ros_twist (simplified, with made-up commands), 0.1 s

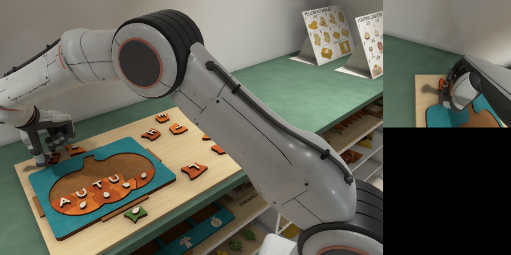R 820 -55 823, 3 -4 -100, 52 -85 5, 13, tips 24 42 154, 25 92 157, 9 62 106, -14 57 94, -30 56 84. Base. Camera 110 336 1313, 43 -75 -50, -87 -49 -3

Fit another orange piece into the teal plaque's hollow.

twist: {linear: {x: 0.000, y: 0.000, z: 0.000}, angular: {x: 0.00, y: 0.00, z: 0.00}}
gripper: {position: 0.010}
thumb: {thumb_x: -0.001, thumb_y: 0.042, thumb_z: 0.000}
index: {index_x: 0.000, index_y: -0.030, index_z: 0.001}
middle: {middle_x: 0.000, middle_y: 0.000, middle_z: 0.000}
ring: {ring_x: 0.000, ring_y: 0.000, ring_z: 0.000}
little: {little_x: 0.000, little_y: 0.000, little_z: 0.000}
cmd_vel: {linear: {x: 0.000, y: 0.000}, angular: {z: 0.00}}
